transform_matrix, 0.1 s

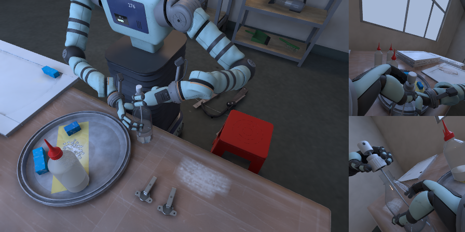R 425 271 119, -30 93 -22, 95 30 0, 54, tips 12 5 105, 18 71 105, 4 73 105. L 424 265 227, -19 -82 -55, -97 26 -5, 21, tips 13 -22 104, 18 -54 105, 4 -56 105. Camera 791 563 679, -59 -27 -76, -47 88 5
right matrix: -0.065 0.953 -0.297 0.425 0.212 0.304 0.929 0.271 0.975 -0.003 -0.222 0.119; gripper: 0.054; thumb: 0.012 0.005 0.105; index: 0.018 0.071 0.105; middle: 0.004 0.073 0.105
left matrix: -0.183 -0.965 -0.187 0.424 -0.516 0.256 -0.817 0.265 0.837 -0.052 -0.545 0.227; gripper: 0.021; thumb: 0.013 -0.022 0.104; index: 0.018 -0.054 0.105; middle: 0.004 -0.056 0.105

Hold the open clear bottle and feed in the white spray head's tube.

right gripper: 0.039; thumb: 0.013 0.024 0.104; index: 0.017 0.056 0.104; middle: 0.004 0.065 0.104
left matrix: -0.182 -0.965 -0.187 0.424 -0.519 0.256 -0.816 0.265 0.835 -0.051 -0.548 0.225; gripper: 0.006; thumb: 0.014 -0.042 0.098; index: 0.017 -0.043 0.102; middle: 0.004 -0.048 0.102
